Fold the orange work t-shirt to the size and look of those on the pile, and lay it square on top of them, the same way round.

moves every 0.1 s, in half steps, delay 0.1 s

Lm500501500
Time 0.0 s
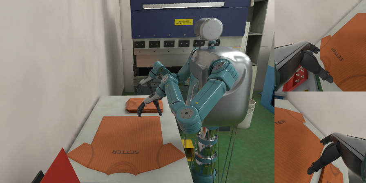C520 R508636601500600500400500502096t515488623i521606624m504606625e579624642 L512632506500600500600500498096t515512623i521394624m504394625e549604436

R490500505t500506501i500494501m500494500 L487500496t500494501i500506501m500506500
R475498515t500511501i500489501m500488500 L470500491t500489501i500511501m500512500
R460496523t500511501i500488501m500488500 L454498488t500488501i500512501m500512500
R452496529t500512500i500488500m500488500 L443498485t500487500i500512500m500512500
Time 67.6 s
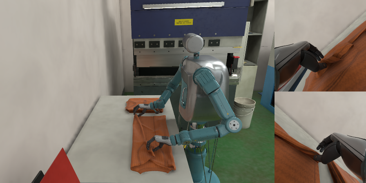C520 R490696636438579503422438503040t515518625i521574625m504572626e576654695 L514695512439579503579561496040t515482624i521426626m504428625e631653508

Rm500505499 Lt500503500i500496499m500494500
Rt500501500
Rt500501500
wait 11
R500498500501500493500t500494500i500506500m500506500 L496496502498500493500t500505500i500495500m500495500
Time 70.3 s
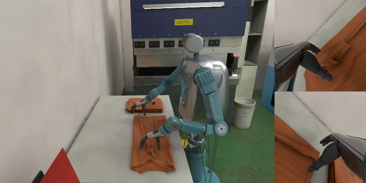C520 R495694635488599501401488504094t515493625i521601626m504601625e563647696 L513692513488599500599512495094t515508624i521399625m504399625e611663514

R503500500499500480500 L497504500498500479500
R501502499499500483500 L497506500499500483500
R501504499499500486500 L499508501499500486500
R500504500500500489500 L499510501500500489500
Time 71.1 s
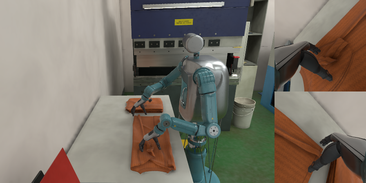C520 R497695634509600500400509504094t515493625i521601626m504601625e559645694 L513696513510600499599490495094t515508624i521399625m504399625e602663512

hold
hold
hold
R508502500e500496506 L507502501
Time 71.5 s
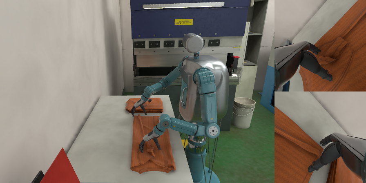C520 R497695634510599500401510504094t515493625i521601626m504601625e559645694 L514696513511599499599489496094t515508624i521399625m504399625e602663512

R516504501 L516504501
R520506499 L523506499
R523508499 L524506498
R525506499 L527504497
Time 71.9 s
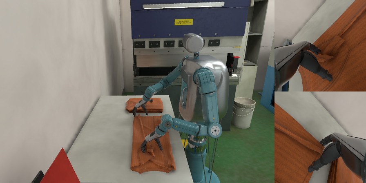C520 R501697634510600500401510504094t515493625i521601626m504601625e561646695 L518697513510599499599490496094t515508624i521399625m504399625e606662512

R525506499 L528502499
R525504499 L533502500
R528504499 L534502499
R528504499 L535502497
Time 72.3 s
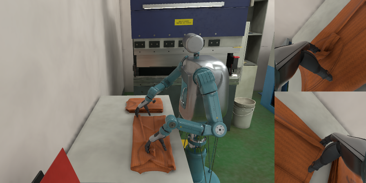C520 R507698634510600500401510504094t515493625i521601626m504601625e564647697 L525698513510599499599490495094t515508624i521399625m504399625e614661512

R528502499 L535500497
R530502500 L538500497e537492510
R530502500 L539500496
R531502499 L539502496
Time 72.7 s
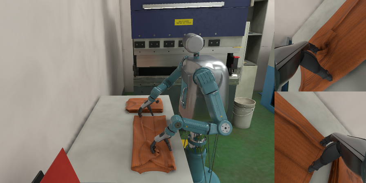C520 R513698634510600500401510504094t515493625i521601626m504601625e567648699 L533698512510599500599490496094t515508624i521399625m504399625e622659514

R531502499 L539502496
R531502499 L541500497
R531502499 L541500497
R534500499 L541500497
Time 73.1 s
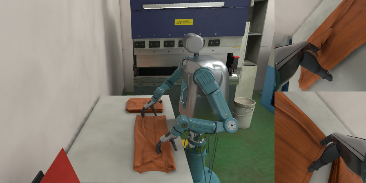C520 R519698634510600500401510504094t515493625i521601626m504601625e571649700 L541698512510599499599490496094t515508624i521399625m504399625e631656515

R537498499e512500508 L541498494
R534494499e509498508 L538494494
R528488499 L531490496
R517484499 L518486498
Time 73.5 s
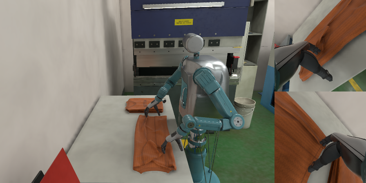C520 R527697634510600500401510504094t515493625i521601626m504601625e573649702 L549696511510599500599490495094t515508624i521399625m504399625e639651516

R508480500 L506482500
R503476500500500503500 L501478501500500503500
R503472500 L500474500
R503470500502500504500 L500472500499500504500
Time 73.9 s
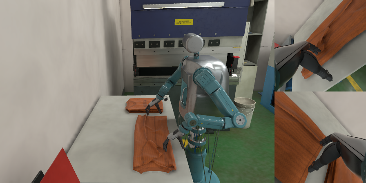C520 R528692634509600500400509504094t515493625i521601626m504601625e573648702 L550692511509600499600491495094t515508624i521399625m504399625e641650515

R500470500500500506500 L500470500500500506500
R500472500 L501472501
R500474500500500503500 L503476500500500503500
R500484500 L500486500
